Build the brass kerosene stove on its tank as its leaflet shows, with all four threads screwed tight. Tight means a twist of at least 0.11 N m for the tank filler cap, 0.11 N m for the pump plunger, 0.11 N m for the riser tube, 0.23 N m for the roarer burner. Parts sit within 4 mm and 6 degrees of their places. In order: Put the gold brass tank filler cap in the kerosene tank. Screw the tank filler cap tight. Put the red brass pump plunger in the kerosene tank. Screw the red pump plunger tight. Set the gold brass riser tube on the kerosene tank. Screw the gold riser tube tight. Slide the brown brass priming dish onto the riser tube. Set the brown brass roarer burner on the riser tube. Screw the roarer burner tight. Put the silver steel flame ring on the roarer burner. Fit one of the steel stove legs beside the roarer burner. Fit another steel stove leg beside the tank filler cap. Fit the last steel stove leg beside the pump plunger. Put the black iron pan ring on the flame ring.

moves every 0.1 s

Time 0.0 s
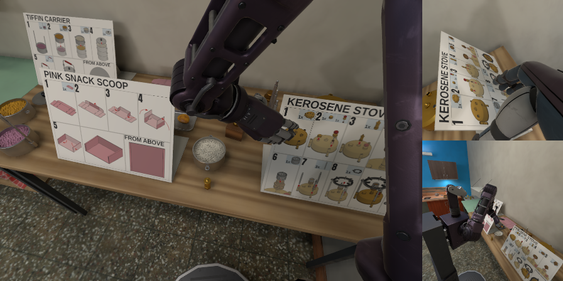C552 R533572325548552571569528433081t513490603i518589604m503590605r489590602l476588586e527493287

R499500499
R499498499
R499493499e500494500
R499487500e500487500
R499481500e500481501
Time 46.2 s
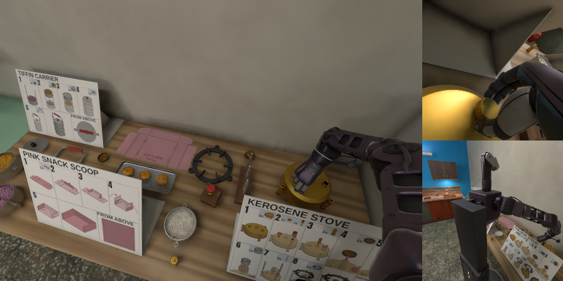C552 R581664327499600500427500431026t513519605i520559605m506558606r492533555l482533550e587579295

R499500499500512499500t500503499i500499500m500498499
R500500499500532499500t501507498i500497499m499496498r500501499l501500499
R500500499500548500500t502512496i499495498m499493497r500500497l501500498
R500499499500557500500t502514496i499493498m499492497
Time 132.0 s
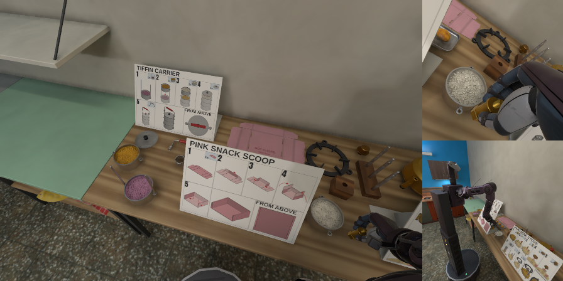C552 R599641284487599498540507592011t513528604i519552605m505552605r492535547l482535543e612534261

R499468508502480502500e494466482
R499468510502481502500e495471474
R498471513502482502500e497478470
R498474515502482501500e501489460
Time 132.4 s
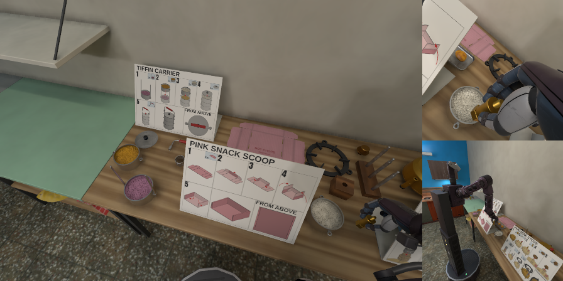C552 R599629289485599497513505599011t513528604i519552605m505552605r492535547l482535543e610521252

R498482517502484500500e505503460
R498489518503486501500e507517462
R497495519502487501500e511530462
R497500521502487500500e512542465
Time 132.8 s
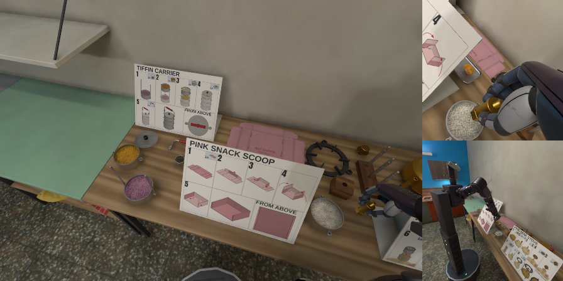C552 R599625296485599497493502600011t513528604i519552605m505552605r492535547l482535543e612526236

R496504524503486500500e511548478
R495507527503484500500
R494509529503482500500
R494509530503481500500t499511496r499501500
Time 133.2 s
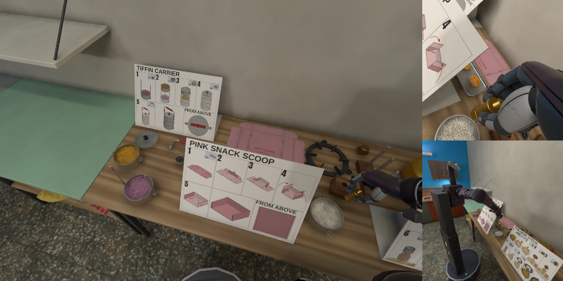C552 R598628306486599497470499595011t513528604i519552605m505552605r492535547l482535543e616544233

R495509530503480499500
R495509529504480499500
R496508528504481498500
R496507527503482498500
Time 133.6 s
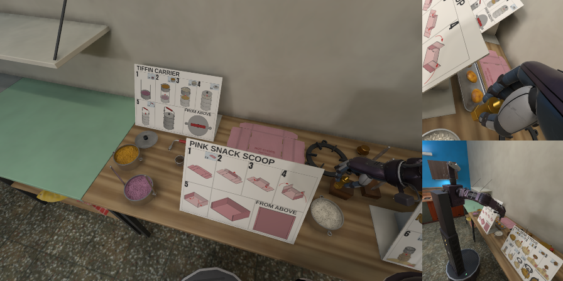C552 R596632318488599498445495583011t512528604i519552605m505552605r491536547l482535543e617553244

R496507525502483498500
R496505521502486498500
R497502512502492498500
R498500503501497499500
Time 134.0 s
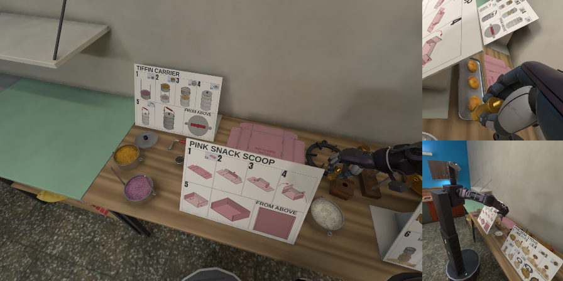C552 R596634325490600498432495573011t512528604i519552605m505552605r491536547l482535543e616557254

hold
hold
hold
hold
B500498500
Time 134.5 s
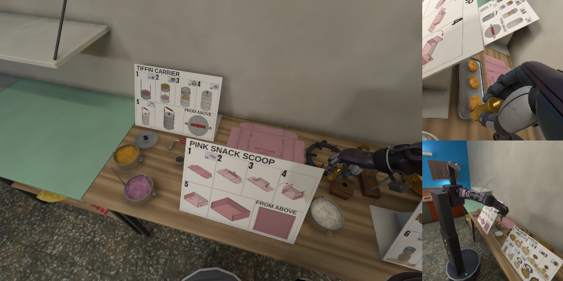C552 R596634325490600498431494573011t512528604i519552605m505552605r491536547l482535543e616557254

R499499500 B500494500
B500488500
B500482500
B500477500
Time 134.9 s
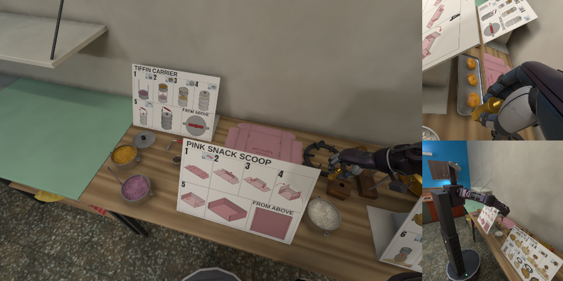C552 R596634325490600498431495573011t512528604i519552605m505552605r491536547l482535543e617557255

B500471500
B500466499
B500462499
B500458500
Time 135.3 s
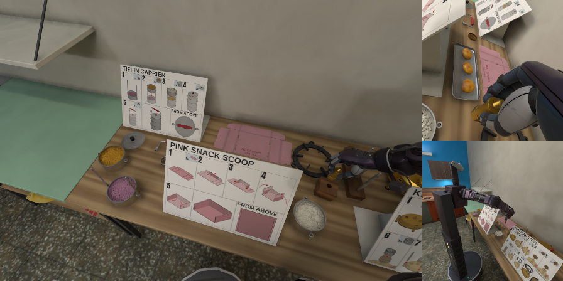C552 R596634325490600498431495573011t512528604i519552605m505552605r491536547l482535543e616557255

B499453500
B499449500
B500446499
B500443499
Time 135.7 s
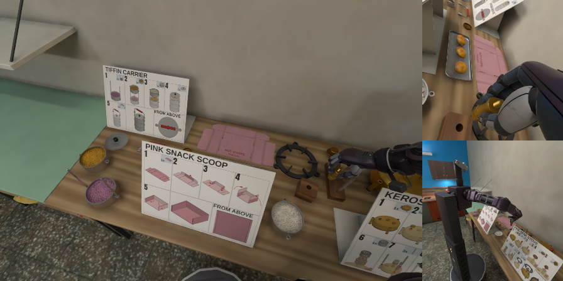C552 R596634325490600498431495573011t512528604i519552605m505552605r491536547l482535543e616557255

B500442499
B500441500
B500440500
B500440500
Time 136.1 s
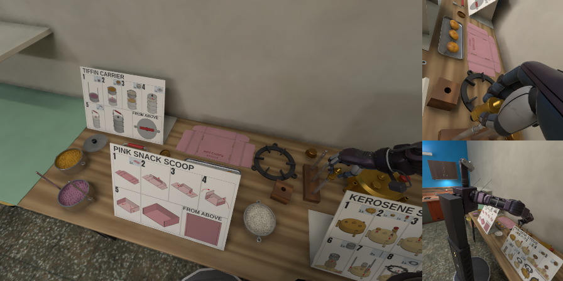C552 R596634325490600498431495573011t512528604i519552605m505552605r491536547l482535543e616557254

B500440500
B500441499
B499441499
B499444499
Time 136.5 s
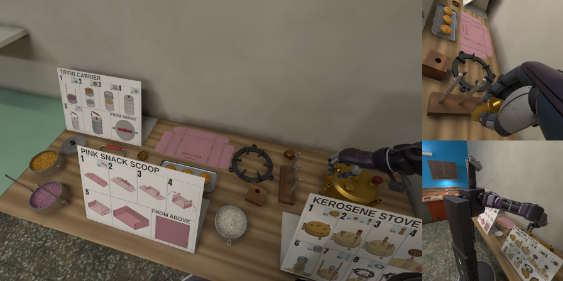C552 R596634325490600498431495573011t512528604i519552605m505552605r491536547l482535543e615557254

B500447500
B500450500
B500453500
B500458500
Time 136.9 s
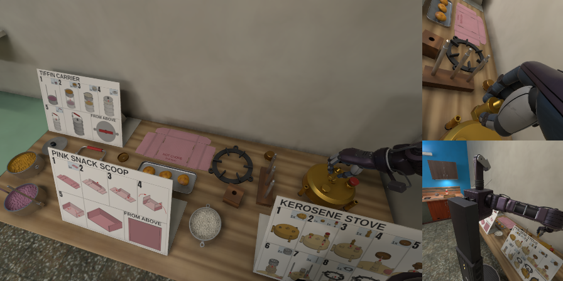C552 R595634325490600498431494573011t512528604i519552605m505552605r491536547l482535543e615557254

B500462499
B499467499
B500472500
B500477500
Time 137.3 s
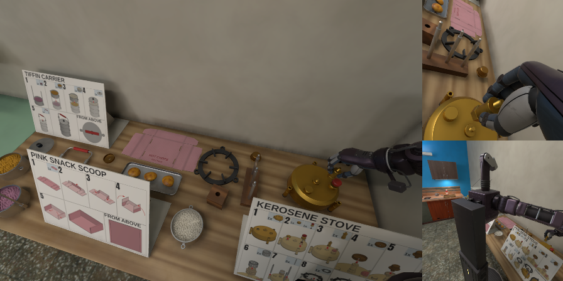C552 R595634325490599498431494573011t512528604i519552605m505552605r491536547l482535543e615557254

B500483500
Rt501511497 B500488500
hold
hold
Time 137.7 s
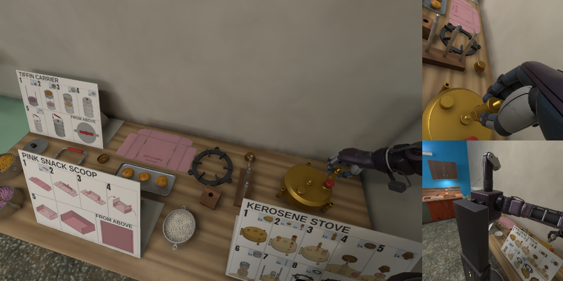C552 R595634325490600498431494573011t512528604i519552605m505552605r491536547l482535543e615557254

hold
hold
hold
hold
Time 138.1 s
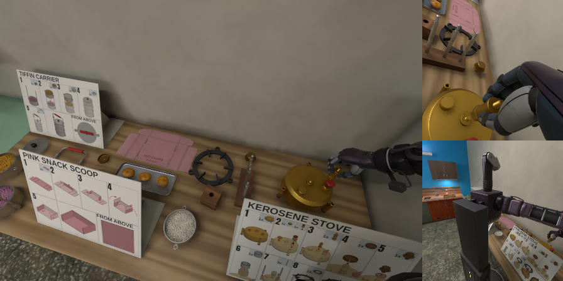C552 R596634325490600498431495573011t512528604i519552605m505552605r491536547l482535543e616557254

R498504504506499500500
R496510509511498499500
R494519515513496496500
R493525520511495495500
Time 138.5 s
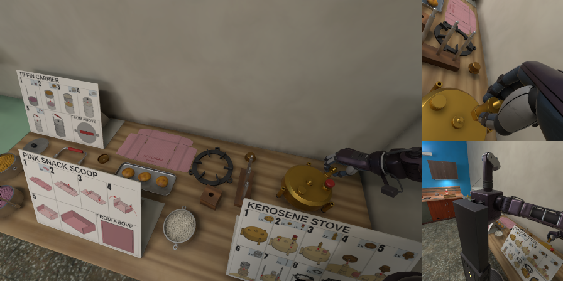C552 R595638329492599510429487569011t512528604i519552605m505552605r491536547l482535543e615559257

R491523517503495495500
R490519512495496495500
R492517506490497495500
R495517502489497496500
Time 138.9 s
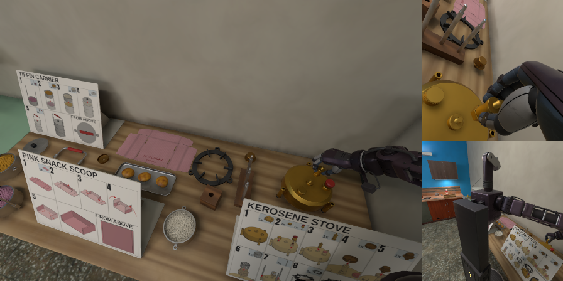C552 R592647334498600507424494565011t512528604i519552605m505552605r491536547l482535543e611563266

R498511500493498497500
R499504500
hold
hold
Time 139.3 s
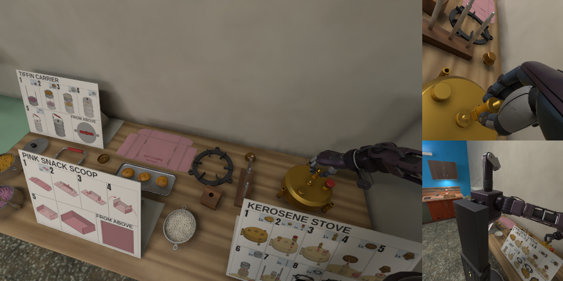C552 R592651334500600500423500564011t512528604i519552605m505552605r491536547l482535543e610565270

hold
hold
R499500499
R499502499
R498505498
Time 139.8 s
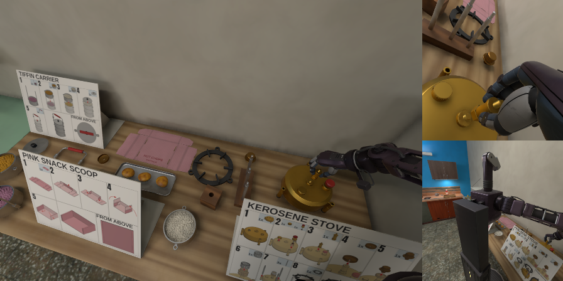C552 R592651334500600501423500564011t512528604i519552605m505552605r491536547l482535543e610565270

R498505498
R498505499
R498505499
R498505499
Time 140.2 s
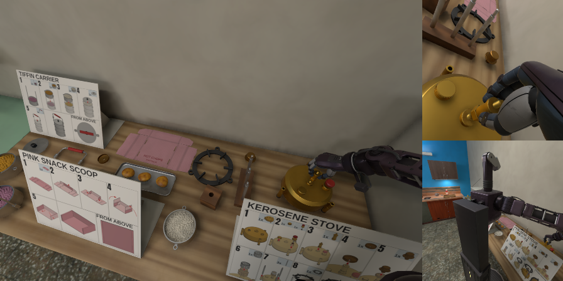C552 R591654333500600500423500564011t512528604i519552605m505552605r491536547l482535543e609566270

R499505499
R499505499
R499505499
R498505499
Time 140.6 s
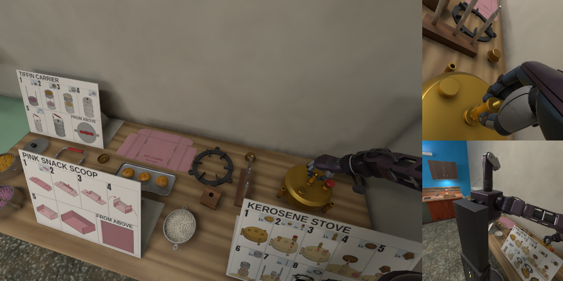C552 R591656333500600500423500564011t512528604i519552605m505552605r491536547l482535543e609568271

R499505499
R499503499
hold
R499499499
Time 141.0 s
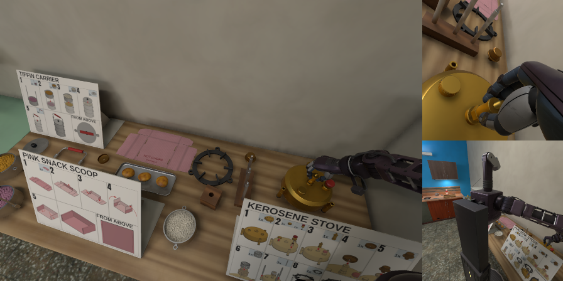C552 R592657333500600501423500564011t512528604i519551604m505552605r491536547l482535543e608569272

hold
hold
hold
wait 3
R498499499e499497504
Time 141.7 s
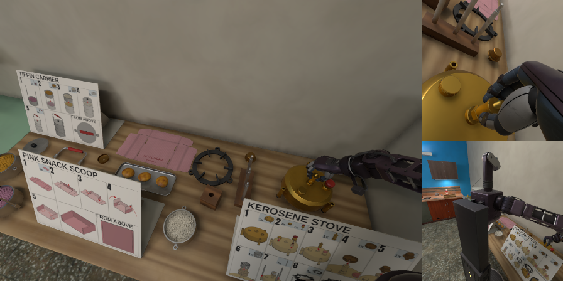C552 R592657333500600501423500564011t512528604i519551604m505552605r491536547l482535543e608569271

Re499495506
Re498494508
hold
Re498496506
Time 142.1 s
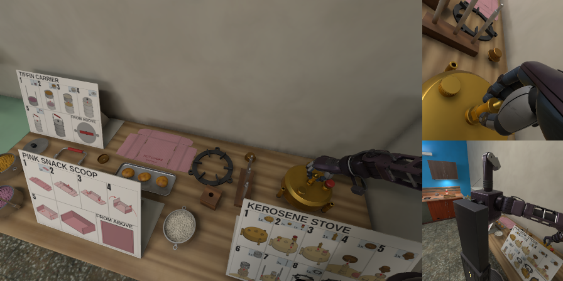C552 R591658333500600500423500564011t512528604i519551604m505552605r491536547l482535543e608567274

Rt501512496m500495499
hold
hold
R499500500499507501500
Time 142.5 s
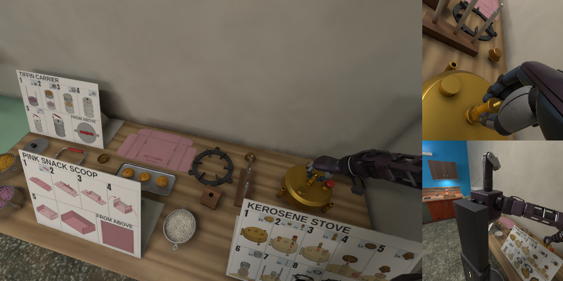C552 R591657333500600501423500564011t512528604i519551604m505552605r491536547l482535543e607566275

R499500501499517501500
R499500501499533500500
R498500501500545500500
R498499502501552500500
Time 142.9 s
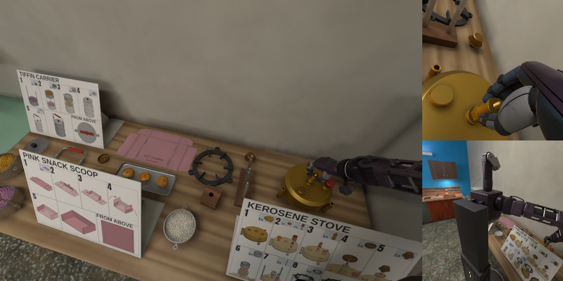C552 R591658334499600499455500589011t511528604i519551604m505552605r491536547l482535543e609563273

R499499502501554500500e500494502
R499499502500554500500e500507498
R500500500499554500500t503514495i500498499m500496498e498516499
R500500500499554499500t504514495
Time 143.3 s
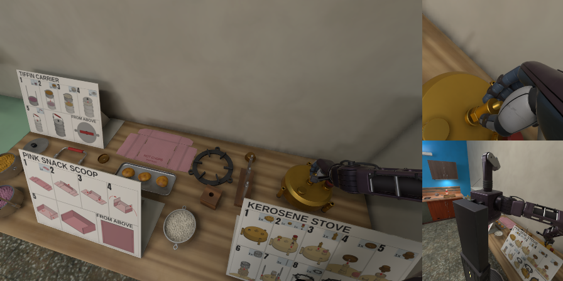C552 R591657334499600501529500596011t511527604i519551604m505551605r491536547l482535543e609563273

R500500500499554499500t504515495i500495499m500493497
R499500501499553500500i499494499
R499500501500554500500e480510529
R500500500500554499500
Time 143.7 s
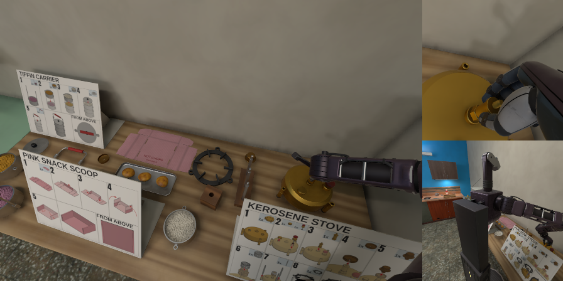C552 R591657334499600501587501549011t512528604i520551605m505551605r491536547l482535543e603568282

R499500500499554499500e475507530
R499500499499554500500e472500533
R499500499499552500500t502511497i499496499m500496499e470493534
R499500500500540499500t500504499i500498499m500499499e475494526
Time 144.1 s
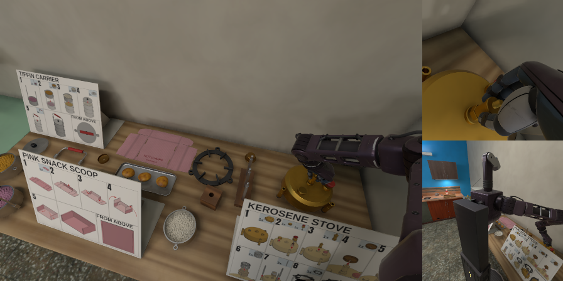C552 R592658333499600501597501476011t513528604i520551605m505550605r491536547l482535543e592569294

R499500500500525499500t500499500i500501500m500501500
R499500499500505500500t500497500i500503500m500503500e495497505
R500500499500488500500t501496500i500504500m500504500
R500499499500469500500
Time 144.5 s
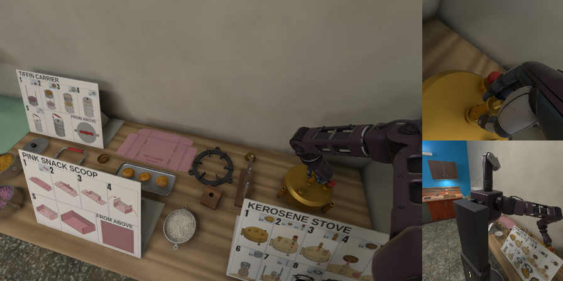C552 R592658333500600501593500463017t512525604i520554605m505553605r491536547l482535543e589567298

R499499499500454500500
R498499498500447500500i500501500m500501500r500499502l500500501e526495475
R498499499500446501500t500499500i500501500m500501500r500498503l500499503e530502466
R499500499500446501500r500498505l501498503e532506458
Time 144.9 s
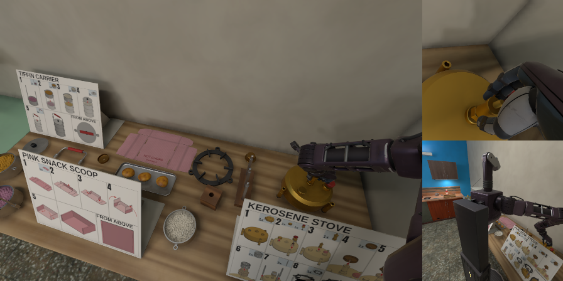C552 R591658333499600500595501531020t512523604i520556605m505556605r491535549l482534544e598565289

R500499499501446500500m500501500r500500504l501499504
R500499499501446500500t500499500i500501500r500500502l500500503e524498462
R499499500501446500500r500500502
R500499500501445500500
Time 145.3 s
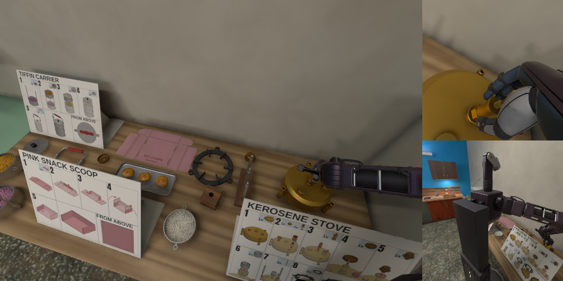C552 R591658334500600499547501589022t512522604i520557605m505557605r491534553l482533548e608565275

R500499500501445501500r500500502l500500501e508489487
R500499500500445501500
R500499500500446501500r500500502
R499498501501446501500l501500501
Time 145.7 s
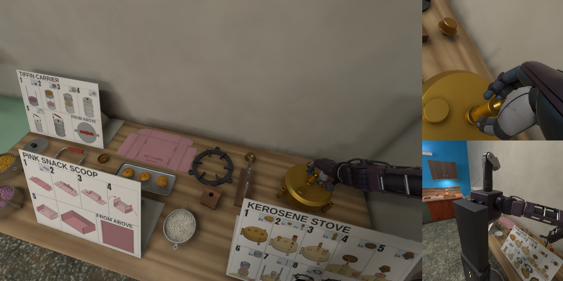C552 R591658334499600499471501596023t512522604i520557605m505557605r491534555l481533549e609562273

R499498501501446500500e493511511
R500499500500446500500
R501501497499449499500t500499500i500496500m500496500
R499499499500460500500
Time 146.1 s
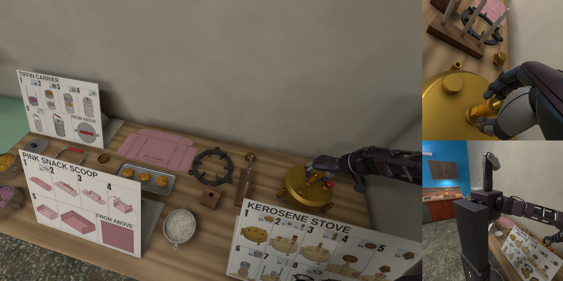C552 R591658333500600500413500550022t512521604i520556605m505556605r491534556l482533550e605567279

R498499500500475500500m500496500
R498499500499495500500i500496500m500495500
R499499500500513500500i500496500
R499499500500532500500i500496500
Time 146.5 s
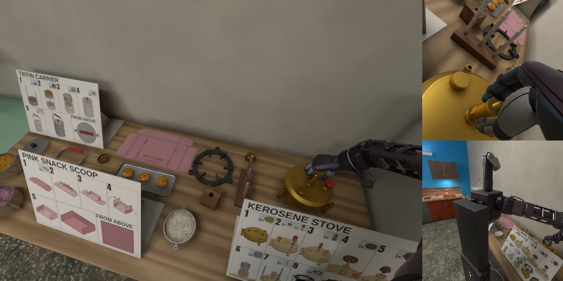C552 R591658333500600499407500537018t512521604i520551605m505551605r491534556l482533550e603568281

R500499499500546500500t501504500i499500500m500499499
R500499499500553500500t501509498i499499499m500497498r500500498l500500499
R499499499501555500500t502514497i499496498m500495497l500500498
R498498500501555500500t501512497i499495498m500494497r500500497
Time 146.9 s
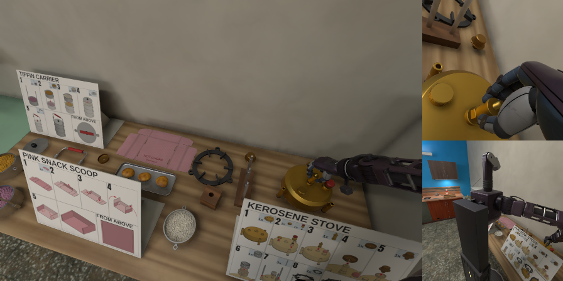C552 R591658334500600499452500588012t513526603i520550605m505550605r491534554l482533549e609563273

R499498500501555500500t501511497i499494498m500493497l501500498e502495497
R499498500500554500500t502511497r500500498l501500498e501506496
R499499499499555500500t502513496i499495499m500493498r500500498e498515499
R499499498499555500500r500500498l500500498
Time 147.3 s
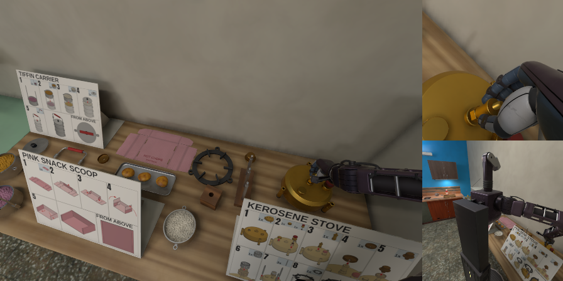C552 R591658334499600500527500596011t512526604i520549604m505550605r491534552l483533547e609564272

R499499498500555500500r500500498l500500498
R498499499500555499500i499494498r500500498
R498499499499554499500e479509531
R498499499499554500500t503512497r500501498l500501498
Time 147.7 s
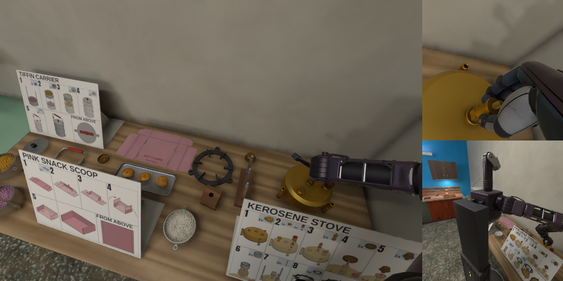C552 R592658333499600501587500550011t512526604i520550605m506550605r492534550l482533545e603569281

R498500499499555500500e475507531
R498500499499555500500e471500535
R498499499499552499500t502509497i499495498m499494497e470493534
R498499500500540499500t500503499i499498499m500498499e475494527
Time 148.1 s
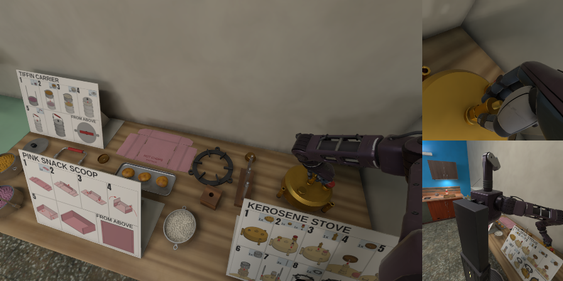C552 R592658333499600500597501476011t513526604i520550605m506549605r492535548l482534543e592569294

R498499500500525499500t499499500i500501500m500501500r500500501l500500501
R498499500500506500500t500497500i500503500m501504500e494497506
R499499500500488500500t500495500i500504500m500505500
R499499500500469500500
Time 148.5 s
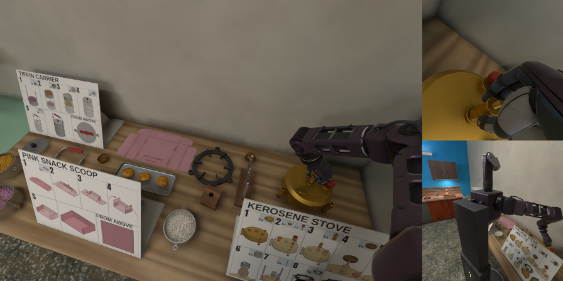C552 R591658333500600500593500463017t512523604i520553605m506553605r492535549l482534544e589567298

R499499499500455500500t500499500i500503500m500503500
R499500498500447500500i500503500m500503500r500499502l501499502e525495476
R499500498501445501500r500499504l500499503e531502465
R499499499501446501500e531504460
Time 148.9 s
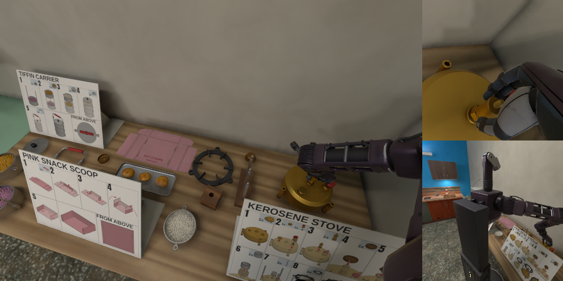C552 R591658333499600500595501531022t512522604i520556605m506557605r492534551l482534546e598566289

R500498499501446500500r500500503l500500503
R500499500501446500500r500500503e523497464
R499499500501445500500r500500502
R500499500501446500500l500500501
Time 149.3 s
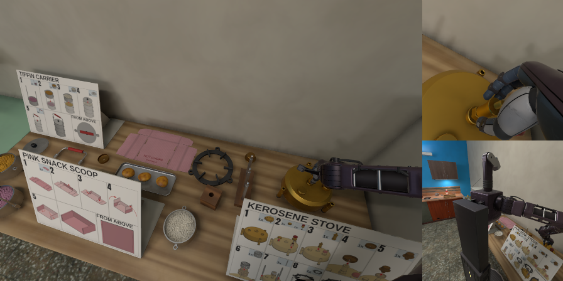C552 R591658334500600500546500589023t512522604i520557605m506557605r492533555l482534549e608565275

R500499499501446500500
R500499499500446501500
R500499500500445501500l500500501
R500498502501445501500l501499501e494499513
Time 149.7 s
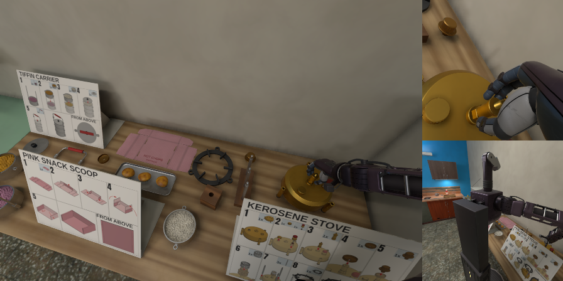C552 R591658334499600500471500596023t512522604i520557605m506557605r492534555l482533549e609562272

R499498502501446500500
R500500498499447499500e489518516
R500500499499449500500t500504500i500496500m500495500
R501500498499461500500
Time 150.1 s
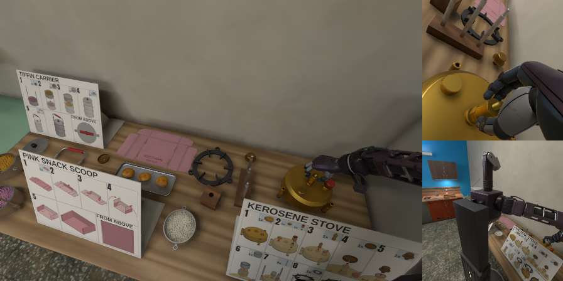C552 R591658333500600500413500549021t512523604i520556605m506556605r492533555l482533550e605567279

R499499500500474501500m500495500
R498499500500488500500t500503500i500496500m500495500
hold
Rt500498500i500496500m500500499
